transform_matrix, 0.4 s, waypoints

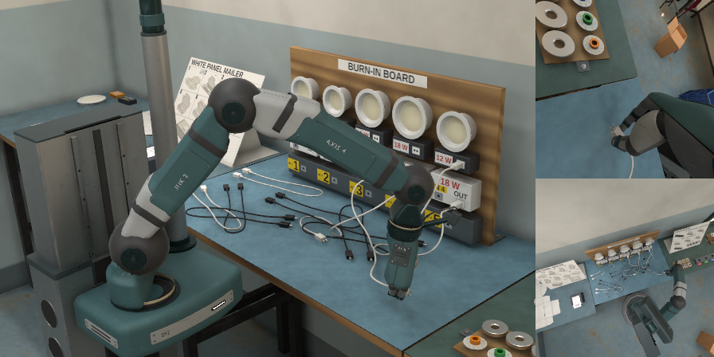R 413 367 49, -35 46 -82, 26 -79 -55, 4, tips 16 33 124, 16 59 126, 7 45 63. Base. Camera 1127 -664 802, -67 64 -38, 70 71 -5
matrix: 0.901 0.262 -0.345 0.413 0.405 -0.791 0.458 0.367 -0.154 -0.552 -0.819 0.049; gripper: 0.004; thumb: 0.016 0.033 0.124; index: 0.016 0.059 0.126; middle: 0.007 0.045 0.063
base: 0.000 0.000 0.000

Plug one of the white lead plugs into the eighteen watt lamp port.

matrix: 0.431 0.789 -0.438 0.412 0.887 -0.282 0.365 0.387 0.164 -0.546 -0.822 0.050; gripper: 0.000; thumb: 0.018 0.053 0.118; index: 0.019 0.040 0.119
